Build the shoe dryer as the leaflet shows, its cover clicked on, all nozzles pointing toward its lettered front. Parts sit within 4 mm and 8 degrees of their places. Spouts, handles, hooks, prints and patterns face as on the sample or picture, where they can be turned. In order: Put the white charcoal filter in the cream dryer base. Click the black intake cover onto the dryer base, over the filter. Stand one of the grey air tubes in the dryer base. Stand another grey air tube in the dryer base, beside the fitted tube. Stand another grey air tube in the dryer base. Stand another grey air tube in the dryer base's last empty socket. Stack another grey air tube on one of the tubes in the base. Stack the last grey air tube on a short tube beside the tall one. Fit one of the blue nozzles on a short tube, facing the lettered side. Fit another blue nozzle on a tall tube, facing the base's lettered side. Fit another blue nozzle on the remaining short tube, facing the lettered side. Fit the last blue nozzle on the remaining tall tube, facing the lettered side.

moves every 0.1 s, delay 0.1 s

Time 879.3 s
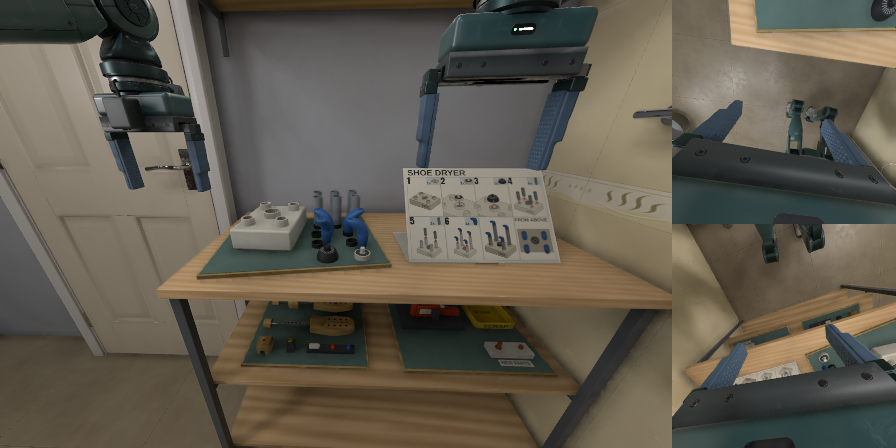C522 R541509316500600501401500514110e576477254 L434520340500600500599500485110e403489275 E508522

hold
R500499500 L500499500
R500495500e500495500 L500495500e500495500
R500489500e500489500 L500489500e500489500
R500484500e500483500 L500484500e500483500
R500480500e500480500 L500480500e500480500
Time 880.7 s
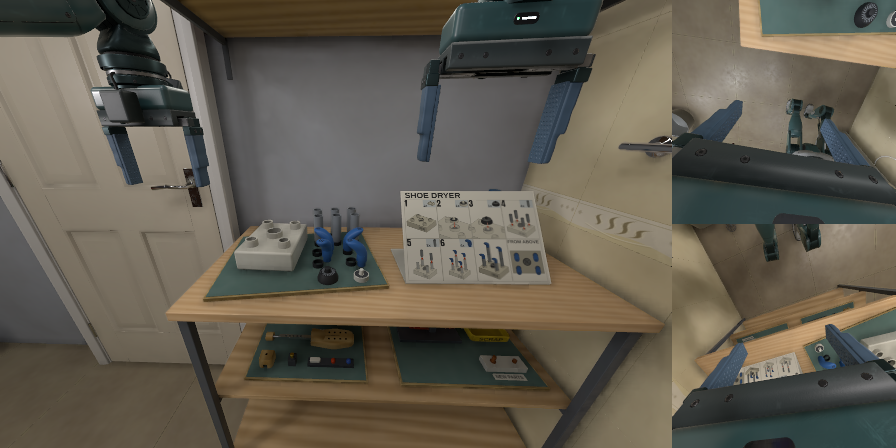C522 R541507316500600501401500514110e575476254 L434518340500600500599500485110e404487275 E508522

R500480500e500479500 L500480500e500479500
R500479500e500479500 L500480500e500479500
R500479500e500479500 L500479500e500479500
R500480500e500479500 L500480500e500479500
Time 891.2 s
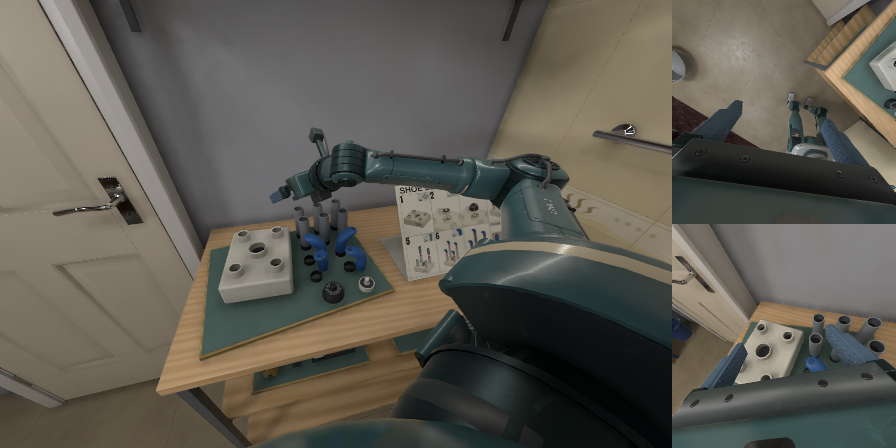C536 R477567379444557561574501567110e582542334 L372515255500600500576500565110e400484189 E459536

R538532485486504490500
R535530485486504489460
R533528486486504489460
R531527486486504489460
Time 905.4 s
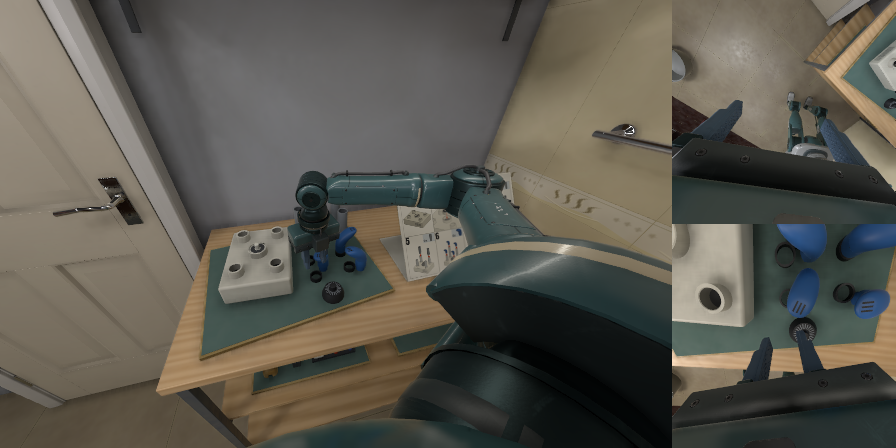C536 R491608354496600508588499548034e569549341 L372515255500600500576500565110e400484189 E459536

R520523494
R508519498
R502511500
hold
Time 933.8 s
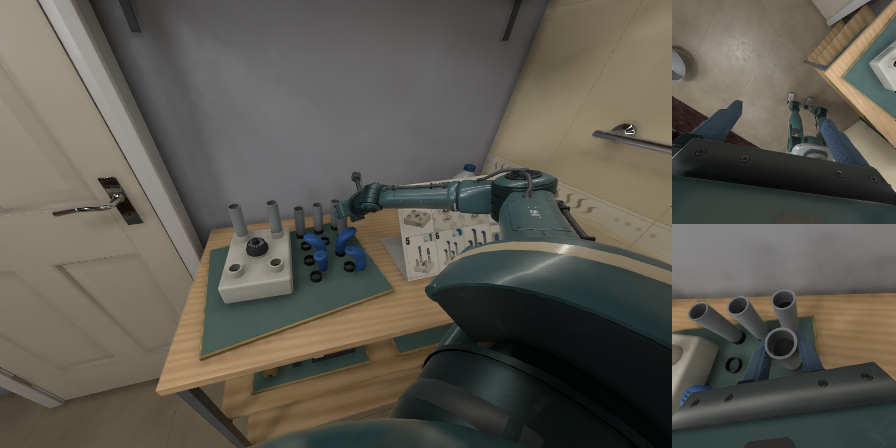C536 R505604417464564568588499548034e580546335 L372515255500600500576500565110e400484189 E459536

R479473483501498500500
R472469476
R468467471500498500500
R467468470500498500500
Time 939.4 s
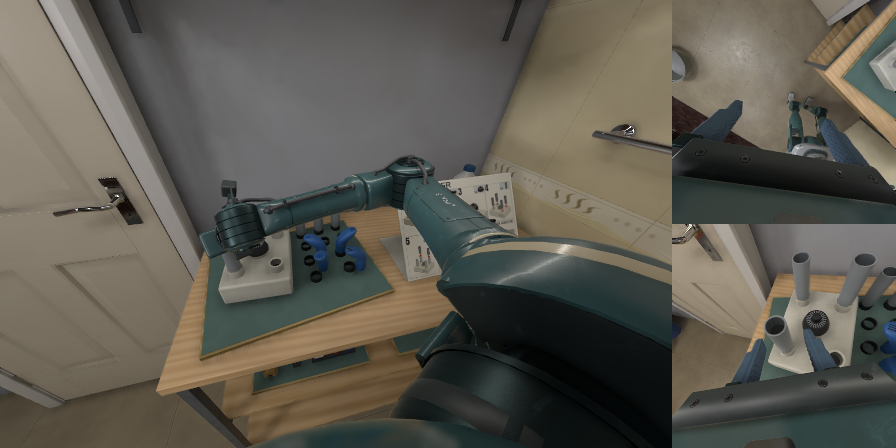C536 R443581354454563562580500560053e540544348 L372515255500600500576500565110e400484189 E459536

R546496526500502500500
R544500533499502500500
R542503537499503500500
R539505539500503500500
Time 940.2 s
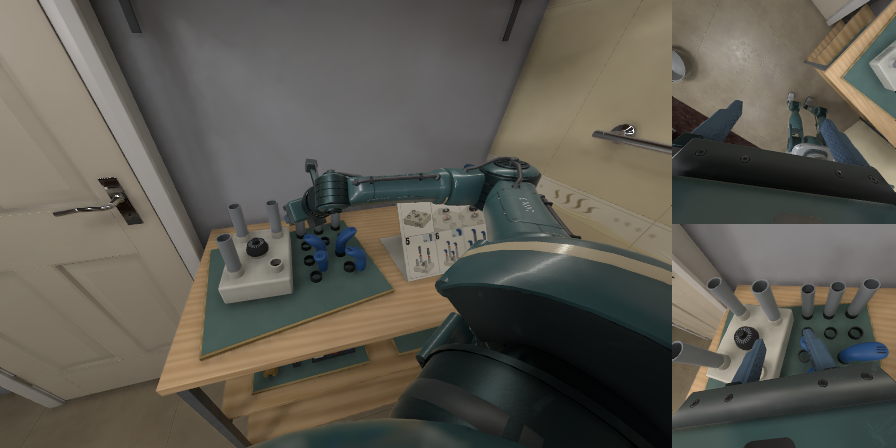C536 R479583382458564565584499555053e577544337 L372515255500600500576500565110e399484189 E459536

R536509542500503500500
R537509541500503500500
R537510541
R534513541500502500500
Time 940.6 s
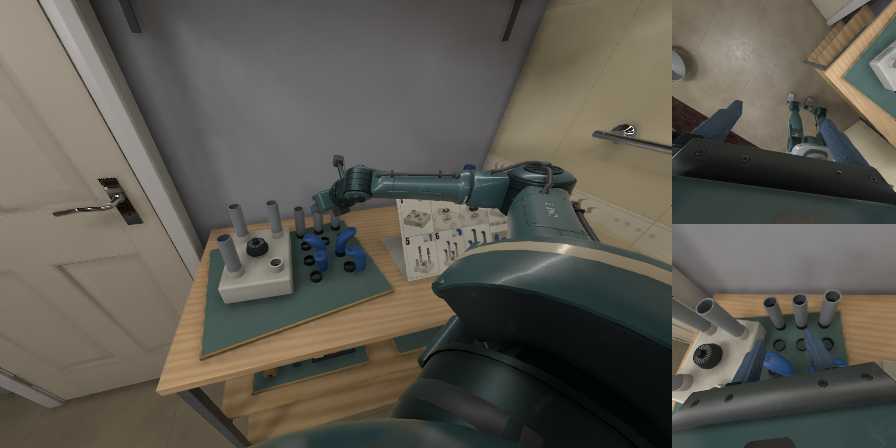C536 R495587399461564566586499551053e585544333 L372515255500600500576500565110e400484189 E459536

R530516543
R519522542500502499500
R508525540501502499500e481504513
R499523531e478504514
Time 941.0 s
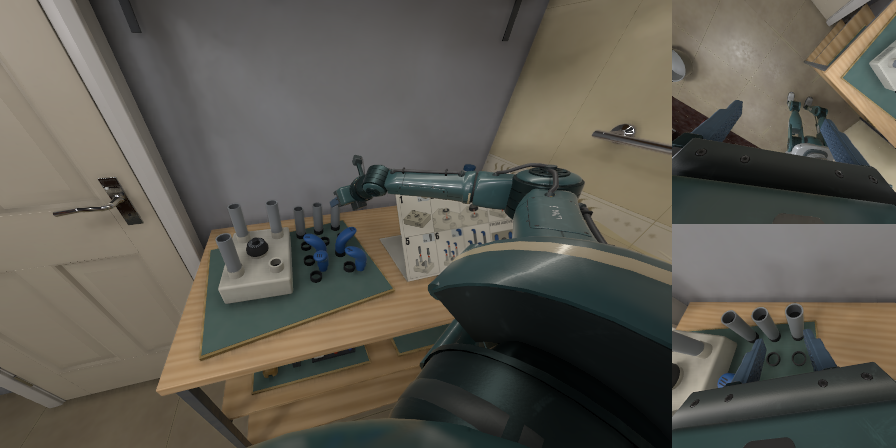C536 R506595417463564567587499549053e581545335 L372515255500600500576500565110e399484189 E459536

R494517521e480504512
R494510510
R497503503
hold
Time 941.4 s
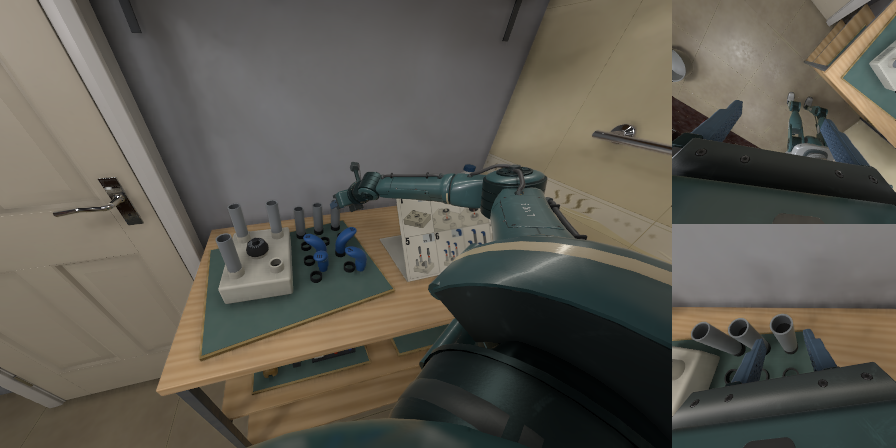C536 R504602425464564568587498549053e576546338 L372515255500600500576500565110e400484189 E459536

hold
R497505505500501501500
R495510510
R492514513
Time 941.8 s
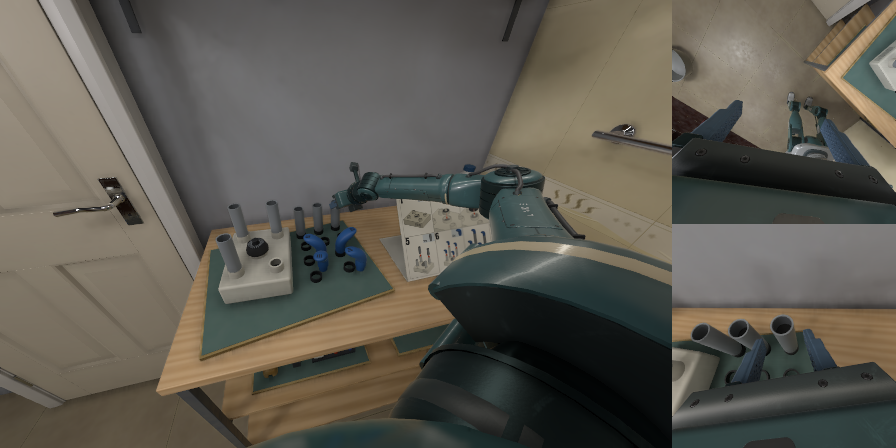C536 R504603427464564568588499548053e574547339 L372515255500600500576500565110e399484189 E459536

R492514514
R492513513
R493511512
R495507508
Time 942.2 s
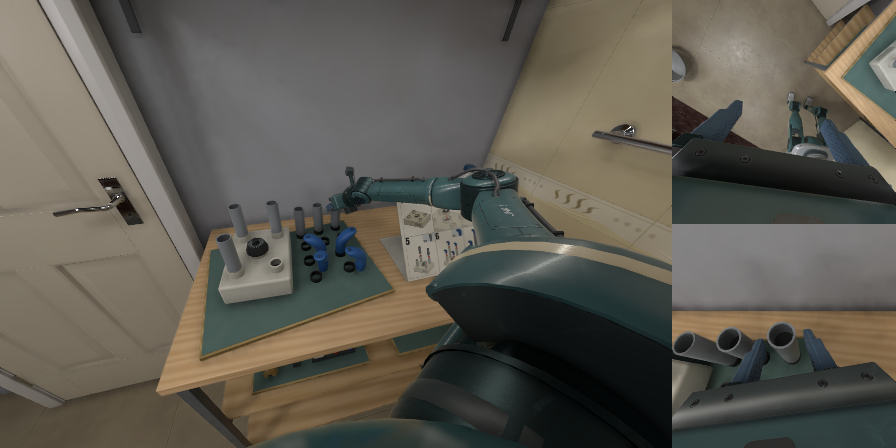C536 R500609432464564568588499548053e567550342 L372515255500600500576500565110e400484189 E459536

R498504504500500500476
R500502502
R500501501
hold
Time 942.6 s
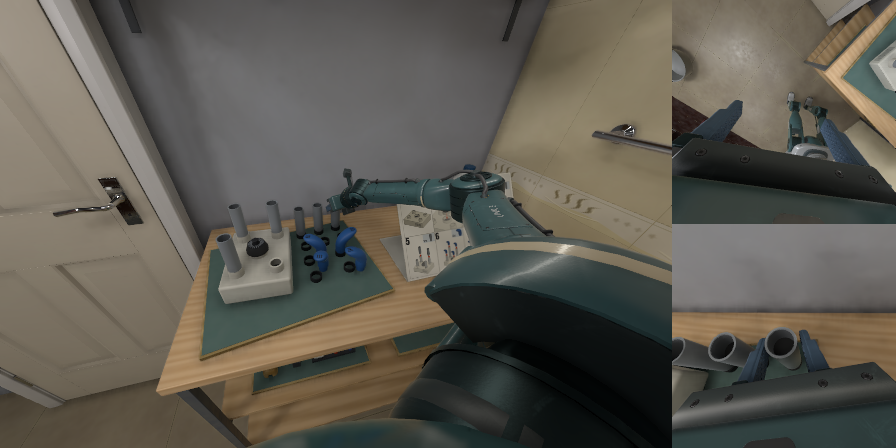C536 R500610434464564568588499548035e565550343 L372515255500600500576500565110e399484189 E459536

hold
R499489500
R499477499500500500494
R498466491
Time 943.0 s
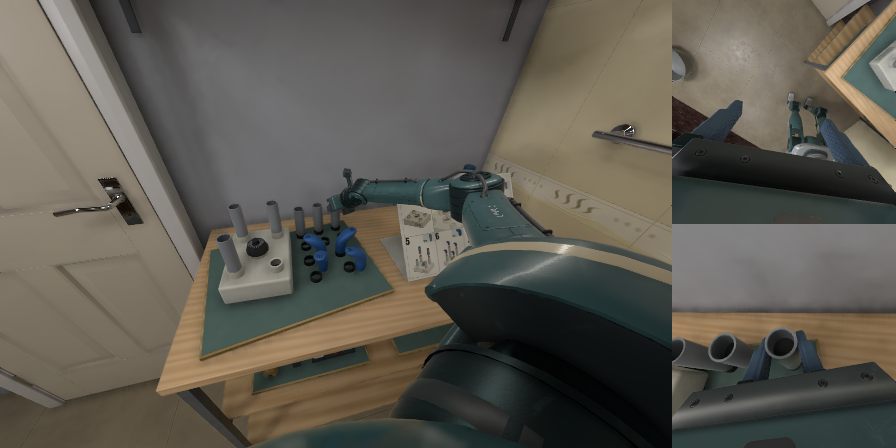C536 R499607434464564568588499548034e566549342 L372515255500600500576500565110e399484189 E459536

R495462481500499501500
R491463469500498500500
R487469459500497500500
R483474453500497500500
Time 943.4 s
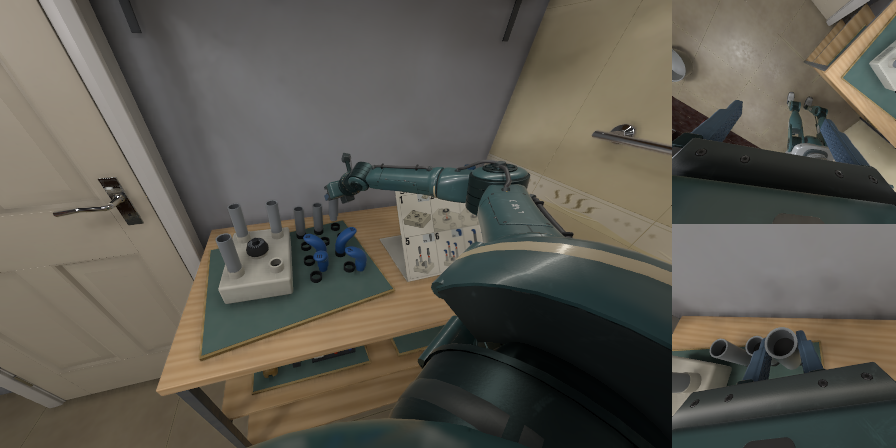C536 R496592424462564567587499550034e574544339 L372515255500600500576500565110e399484189 E459536

R481478451500497500500
R479482451499497500500
R476485452499497500500
R472488452500497501500e495496504
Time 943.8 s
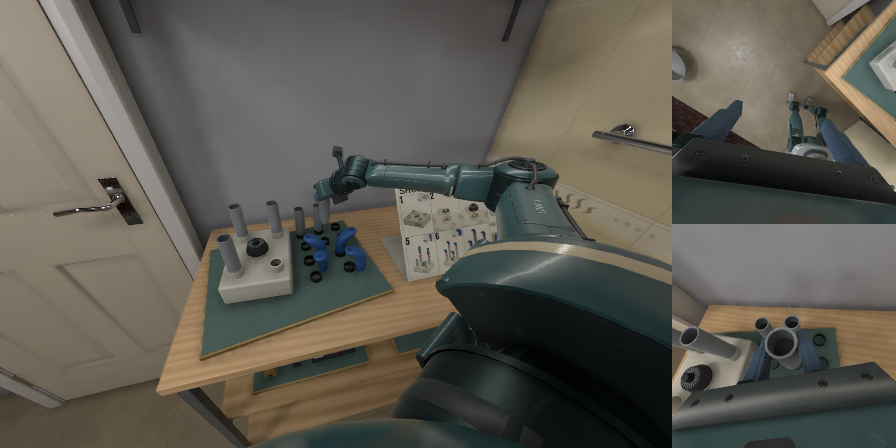C536 R488583404460563566585499553034e578543337 L372515255500600500576500565110e399484189 E459536

R469491453500497500500e488496507
R467494455500497500500e482497510
R465497456500497500500
R464500457500497500500
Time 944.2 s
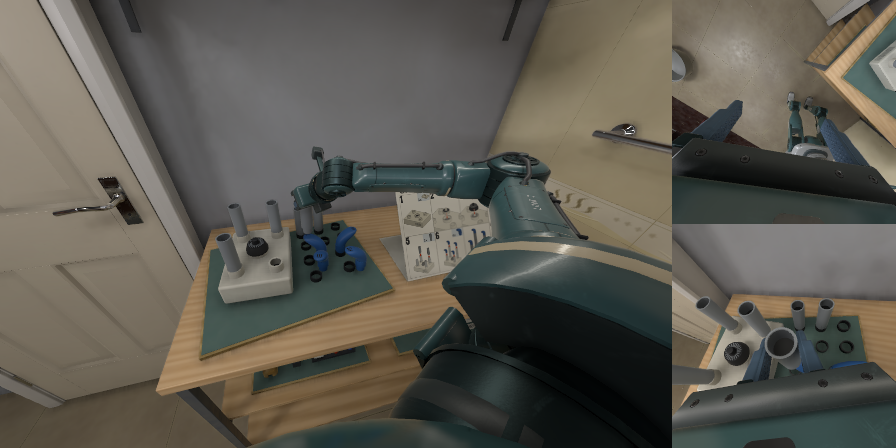C536 R474579384456563564583499556034e571541341 L372515255500600500576500565110e400484189 E459536

R464501458500497500500
R469504464
R475507471
R485511483500499500500
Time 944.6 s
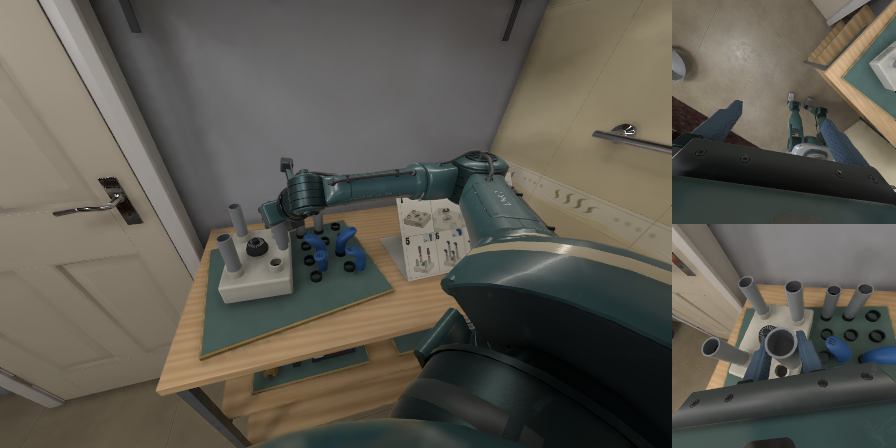C536 R460580368454563563581499559034e557543346 L372515255500600500576500565110e400484189 E459536

R493513492
R499509498
R500503500
hold
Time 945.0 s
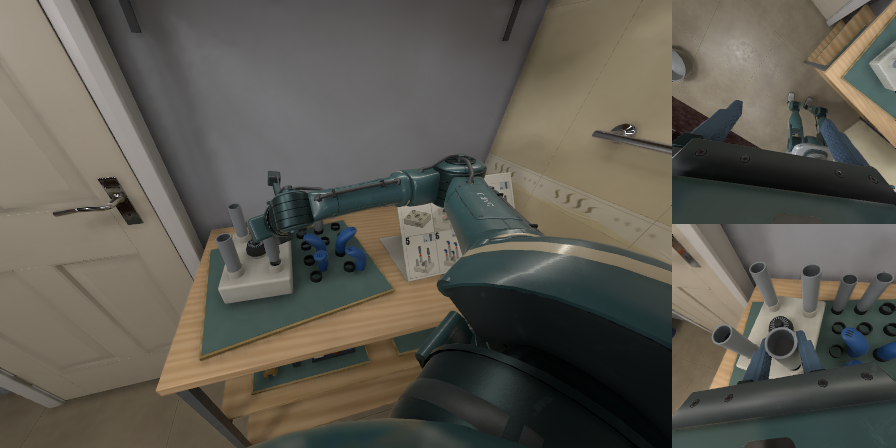C536 R457584365454562563580499560034e555544346 L372515255500600500576500565110e400484189 E459536

hold
R500502499
R501504499500500499500
R501504499
R500504500
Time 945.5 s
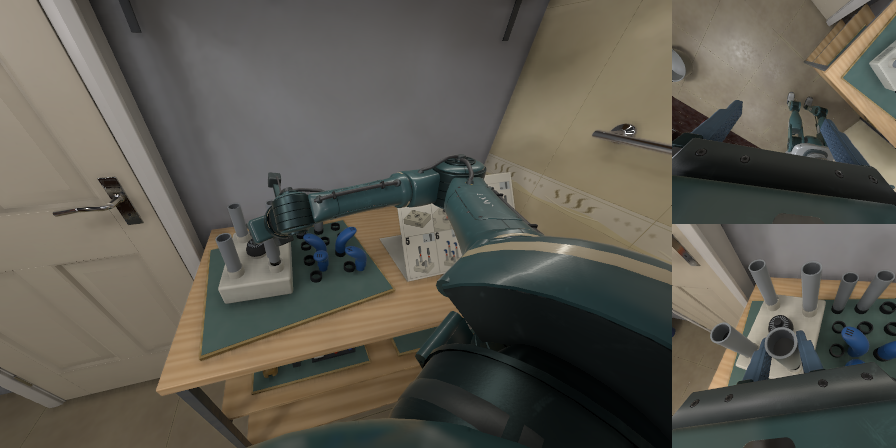C536 R457585364454563563580499560034e555544346 L372515255500600500576500565110e400484189 E459536

R500505500
R500506500
R500507500
R500508500
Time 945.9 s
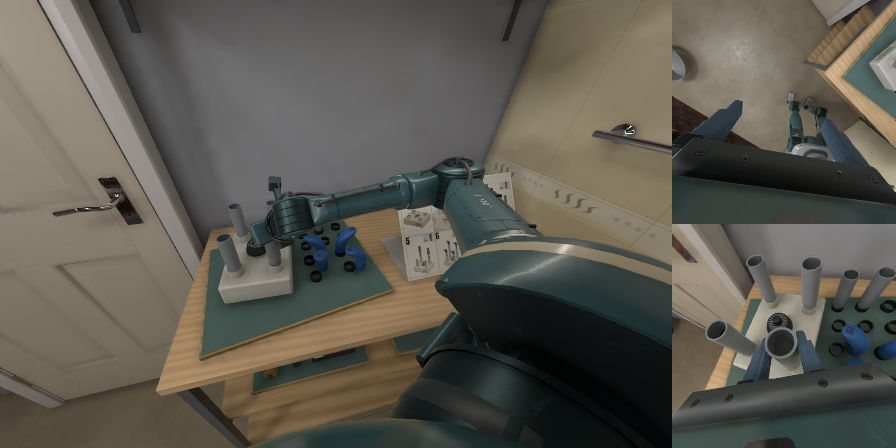C536 R457587364454563563580499560034e555545346 L372515255500600500576500565110e400484189 E459536

R500512500499500499500
R500518500498500499500
R500521501
R500519500498500499500
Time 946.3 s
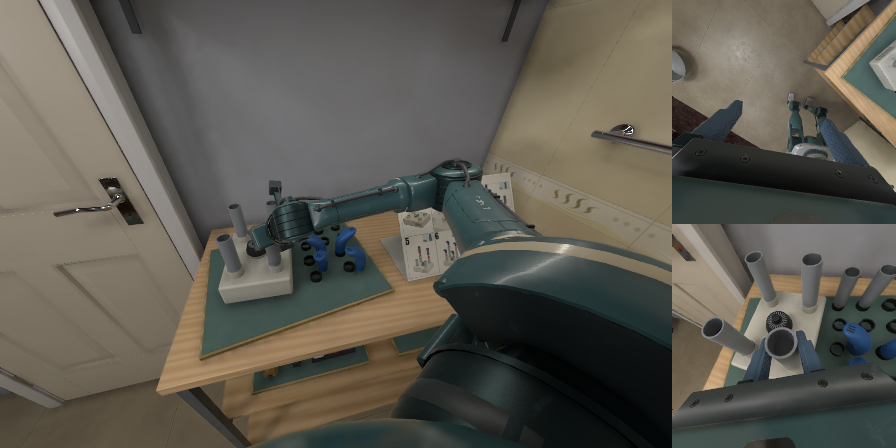C535 R457590365454563563580499560034e554547346 L372515255500600500576500565110e399484189 E459536

R500514500
hold
R500511500
hold
R500510500
R500506500499500499500
R500502500500500500519
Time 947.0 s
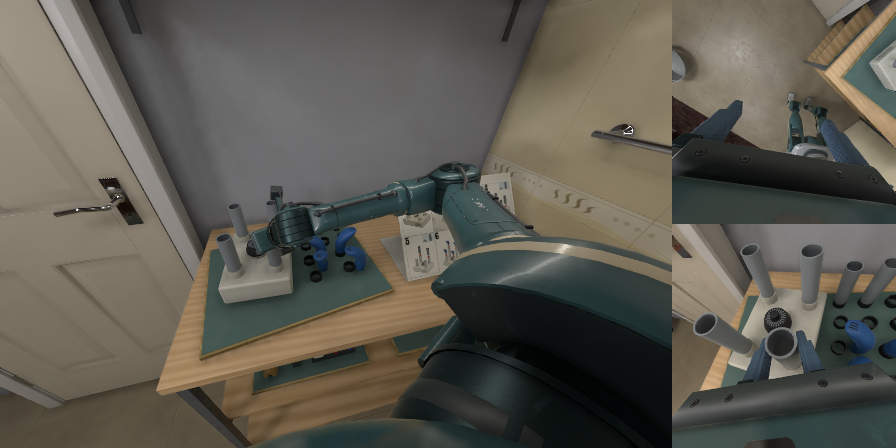C535 R457591365454563563580499560034e554548346 L372515255500600500576500565110e399484189 E459536

R500501500e498497500
hold
hold
R500499500
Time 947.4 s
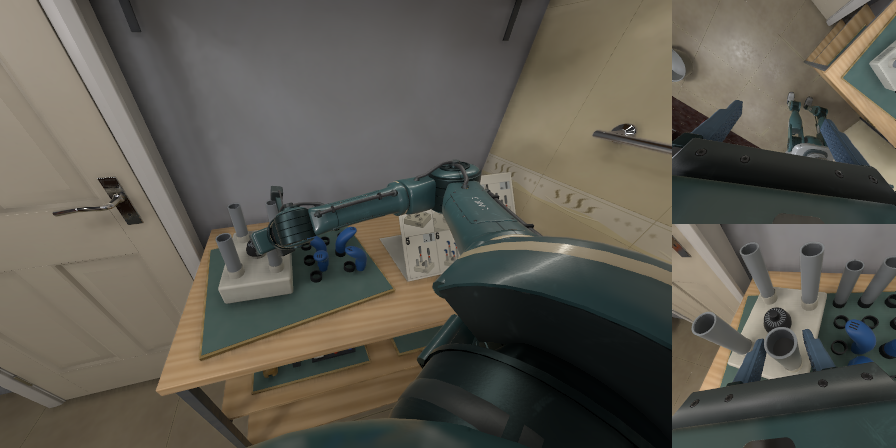C536 R457592364454563563580499559053e554547346 L372515255500600500576500565110e400484189 E459536

hold
hold
hold
R505494494
R510487488
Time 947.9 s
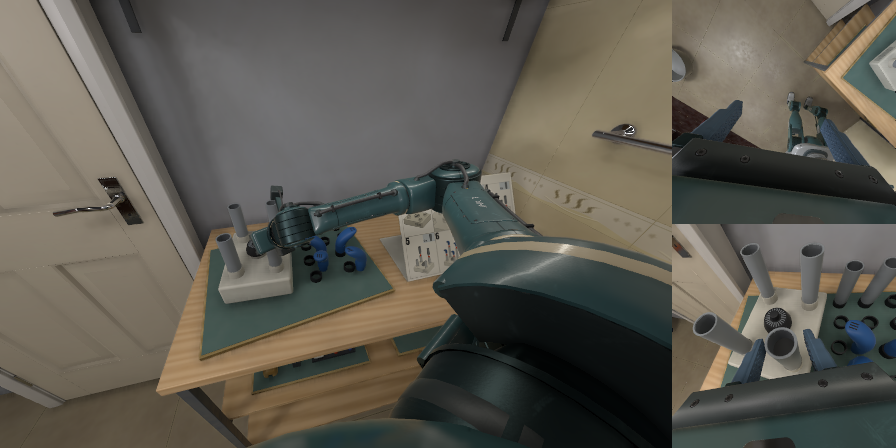C536 R458591363454563563580499560053e555546346 L372515255500600500576500565110e400484189 E459536

R514481484
R517478485500501500500
R519477494
R521478506500501500500
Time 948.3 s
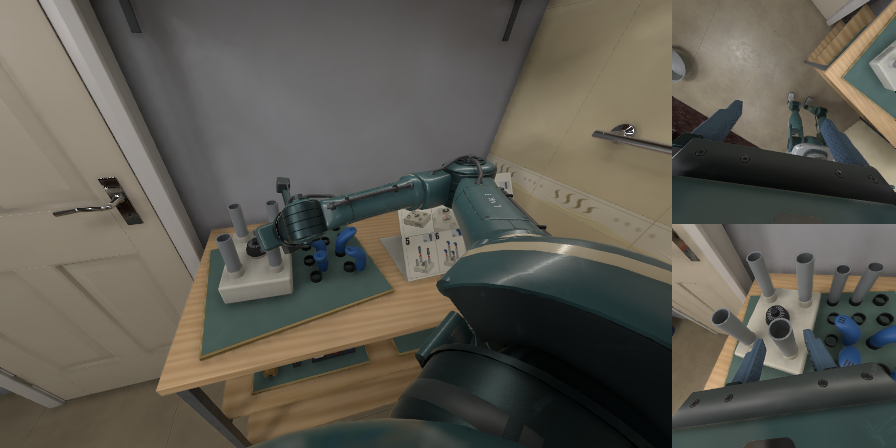C536 R464582358454563563581499559053e561543344 L372515255500600500576500565110e400484189 E459536

R522481524499502500500
R522486538499503500500
R520494546500503500500
R518503549500503500500
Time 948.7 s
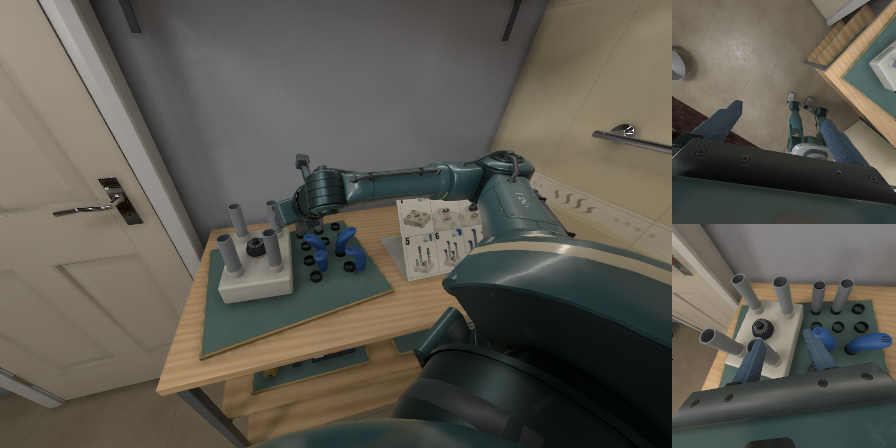C536 R474576372457563564583499556053e572541340 L372515255500600500576500565110e399484189 E459536

R517512549500503499500
R517518547500503500500
R519522544500503500500
R521525543500503500500
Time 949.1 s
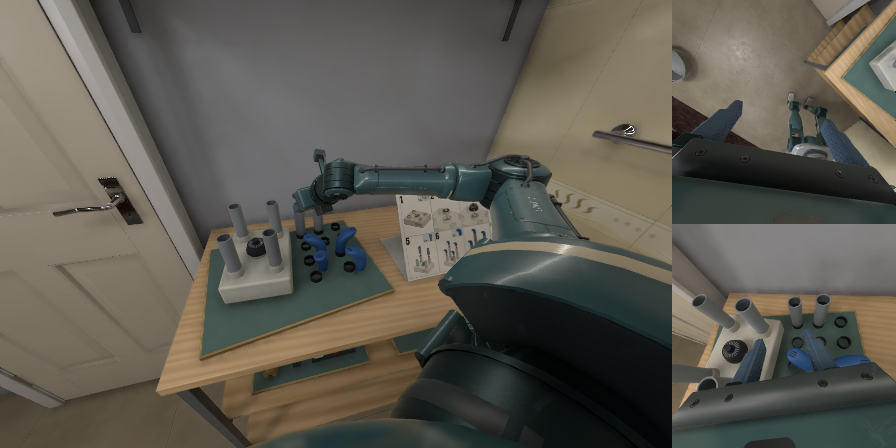C536 R482582392460564566585499552053e576543338 L372515255500600500576500565110e400484189 E459536

R520526543500503500500
R517527542500503500500e497502502
R510527539
R505526537501502500500
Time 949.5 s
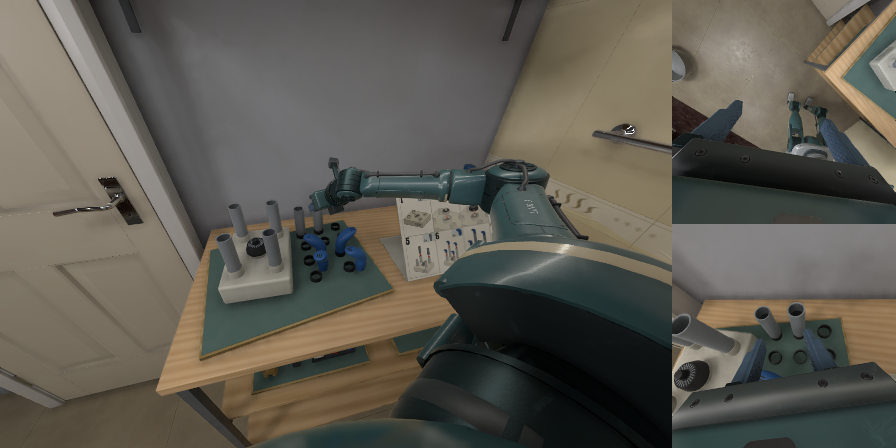C536 R489594410463564567587499550053e575544339 L372515255500600500576500565110e400484189 E459536

R499524529
R495517520
R495509509
hold
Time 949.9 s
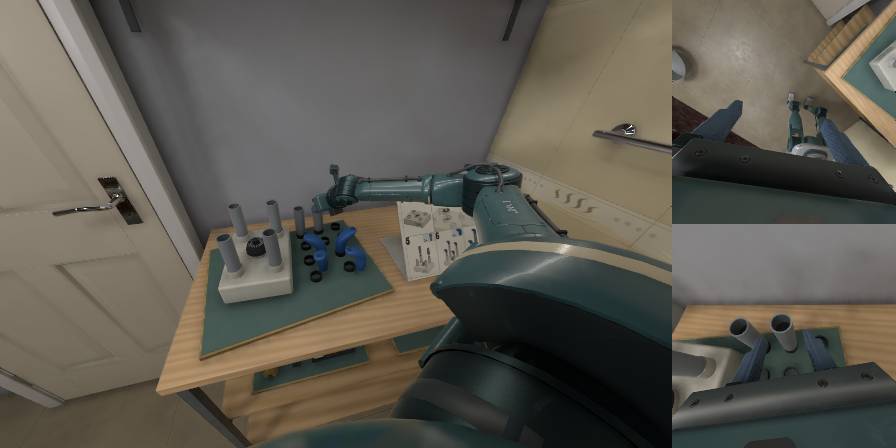C536 R488601419463564568587499549053e569547341 L372515255500600500576500565110e400484189 E459536

hold
hold
R497504505
R493509510
R491513514
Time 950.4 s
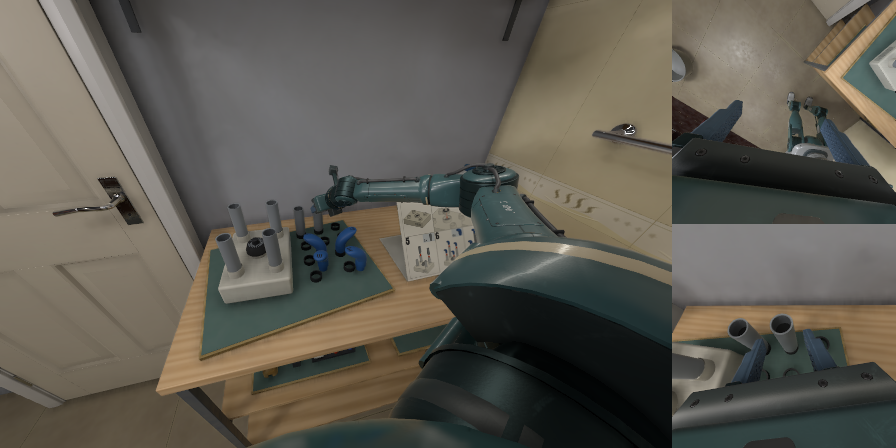C536 R487603420463564568587499548053e566548343 L372515255500600500576500565110e400484189 E459536

R491514514
R493513514
R494511512
R496507508
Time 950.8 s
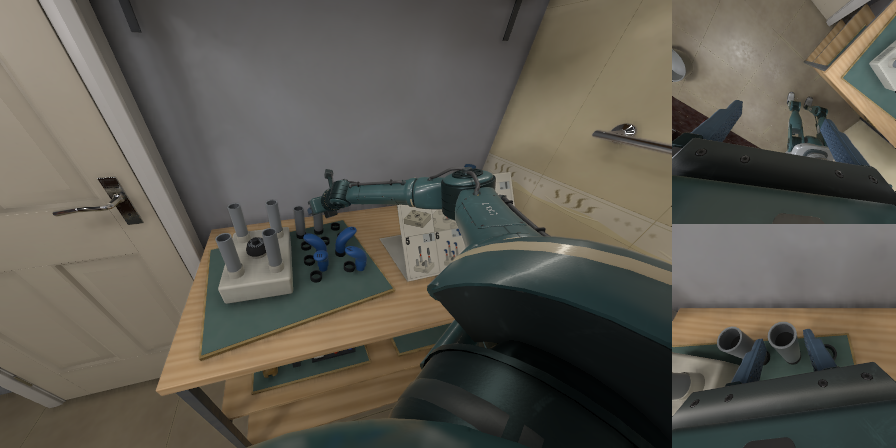C536 R484608426463564568587499549053e559550345 L372515255500600500576500565110e400484189 E459536

R497503503500501500476
R499501502
R499501501500500500500
R500501501
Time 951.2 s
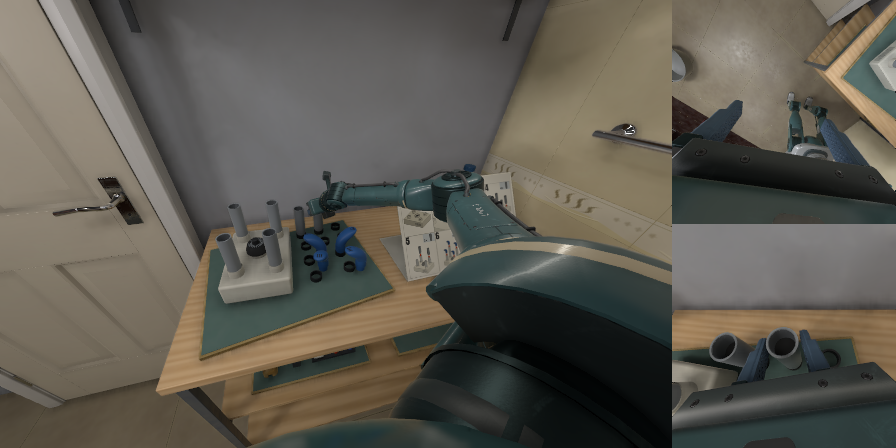C536 R483610428464564568588499548035e557551345 L372515255500600500576500565110e400484189 E459536

hold
hold
R500490500500500500494
R499479499
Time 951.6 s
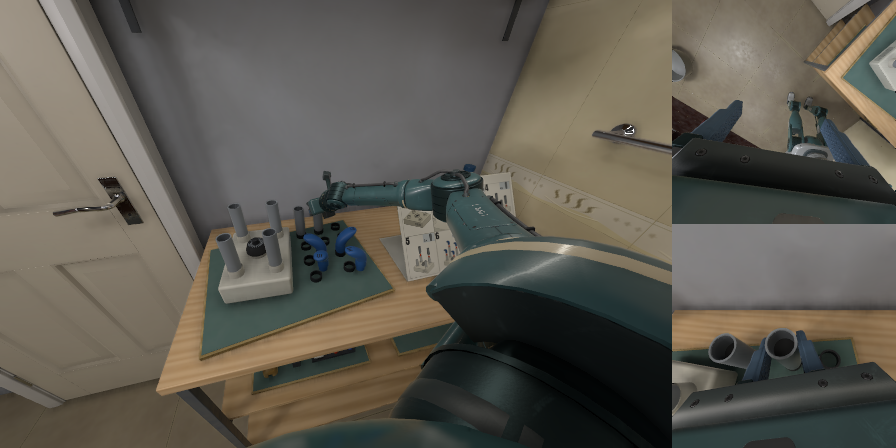C536 R483609428464564568588498548034e558550345 L372515255500600500576500565110e400484189 E459536

R498465496
R497458492
R495454487
R492453483
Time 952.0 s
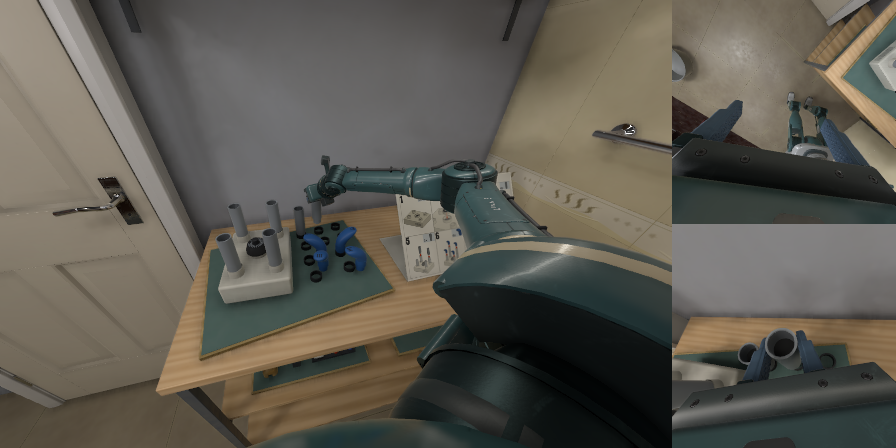C536 R482592425464564568588499548034e561545344 L372515255500600500576500565110e400484189 E459536

R490453480
R488453478e502483499
R485456477e498482500
R481458475
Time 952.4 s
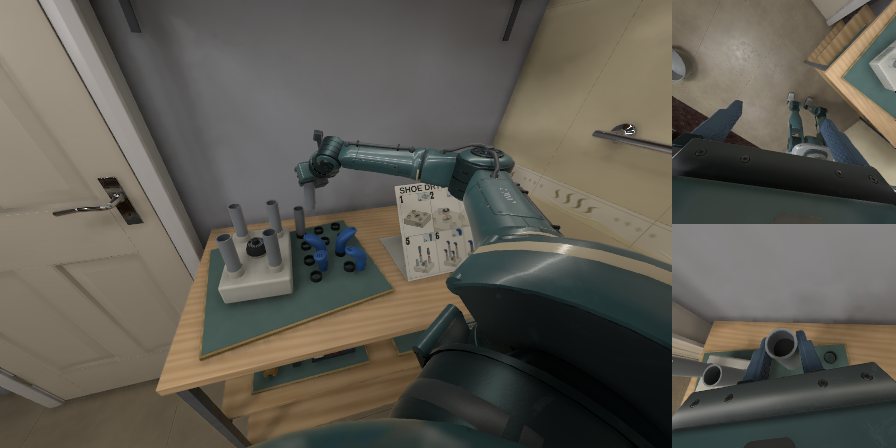C536 R476572416464564568588499548034e563538344 L372515255500600500576500565110e400484189 E459536

R475463474
R469467475501500500500
R463474479
R459481482
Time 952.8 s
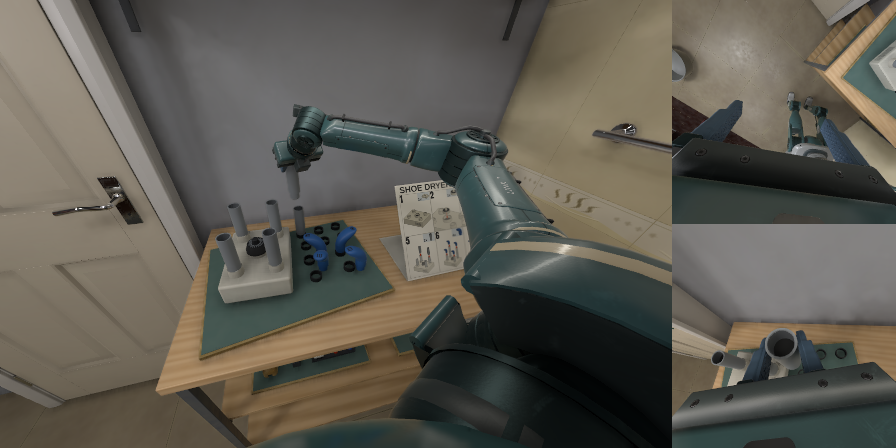C536 R464557406464563569588499548034e554532346 L372514255500600500576500565110e400484189 E459536

R464491487
R471498491
R483506496500500501500
R492511498
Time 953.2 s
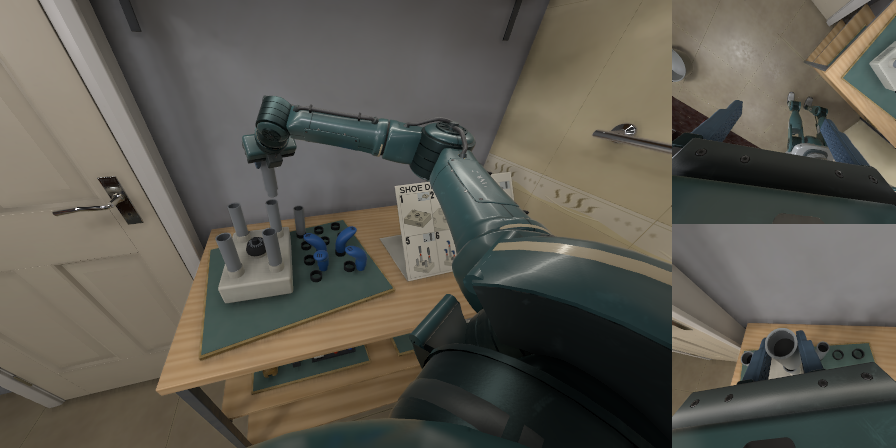C536 R451556402464563569588499548034e543531347 L372515255500600500576500565110e400484189 E459536

R499508500
R500503500
hold
hold
R501501499
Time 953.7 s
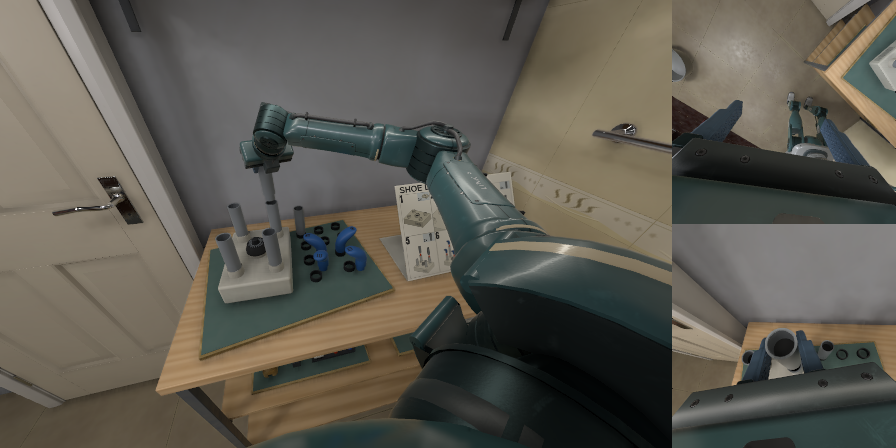C536 R451558401463563569588499548034e543532347 L372515255500600500576500565110e400484189 E459536

R501503499499499500500
R501504499
R501504500
R500505500
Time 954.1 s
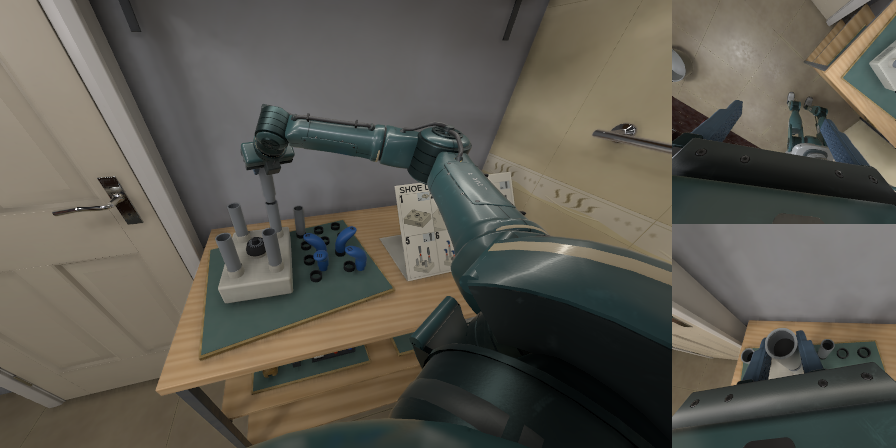C536 R451559401463563568587500548034e544532347 L372515255500600500576500565110e400484189 E459536

R500506500
R500507499500500499500
R500508500
R501511500499500499500
